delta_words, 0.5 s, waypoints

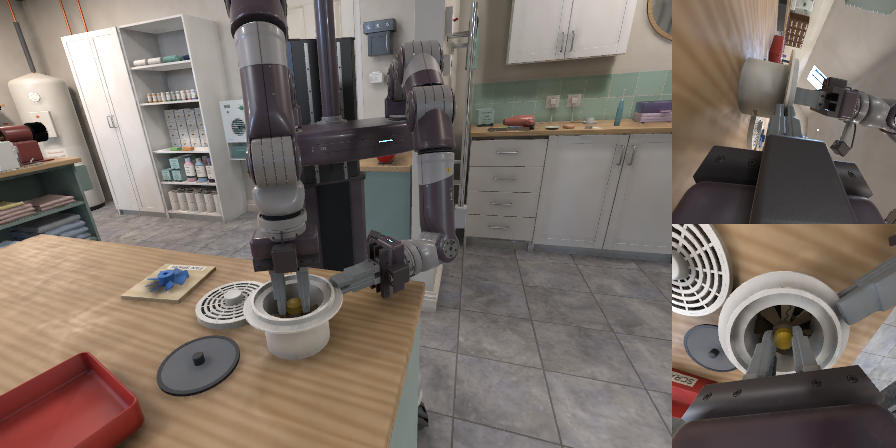R -88 306 453, 0 100 0, 100 0 8, 26. L -15 302 493, -87 2 -49, -2 -100 -1, 4. Base. Camera 374, -3 36 93, 100 7 0

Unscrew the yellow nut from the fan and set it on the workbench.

R left 1 ccw 63 close 25 L right 1 down 1 tipaway 1 close 3 B500500500
